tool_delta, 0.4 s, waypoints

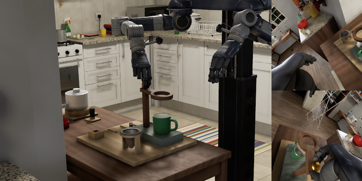R 26 429 1874, 0 100 0, 19 0 -98, 22, tips 14 28 124, 24 65 125, 7 65 125, -10 42 57, -22 42 51. L 312 364 1668, 0 100 0, 77 0 63, 96, tips 15 12 123, 21 -106 124, 4 -106 125, -13 -107 122, -28 -104 102. Base. Camera 1525, -1 24 97, 100 3 0

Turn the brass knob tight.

R500501500501500573485t502510497i499497499m499494498r500500500l501500500 L499500500500500500500 B500499500
